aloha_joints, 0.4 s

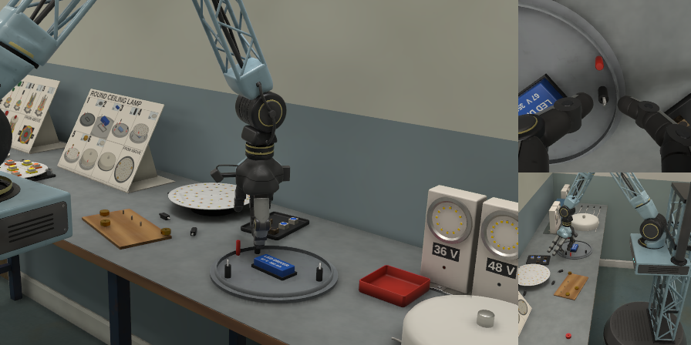R joints 24 34 3 119 3 24 -69, 597 -194 56, 5 4 -100, 71 70 6, 27, tips 0 -25 176, 30 124 157, 0 25 178, -30 119 162. Torso joints 449. Camera -480 -1001 570, 77 58 -27, 61 -80 2
[0.415, 0.598, 0.051, 2.083, 0.060, 0.425, -1.211, 0.18, 0.000, -0.025, 0.176, 0.030, 0.124, 0.157, 0.000, 0.025, 0.178, -0.030, 0.119, 0.162, 0.449]

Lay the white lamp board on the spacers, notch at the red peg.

[0.416, 0.507, 0.053, 2.076, 0.054, 0.525, -1.201, 0.16, 0.000, -0.026, 0.176, 0.030, 0.125, 0.157, 0.000, 0.023, 0.178, -0.030, 0.125, 0.157, 0.449]
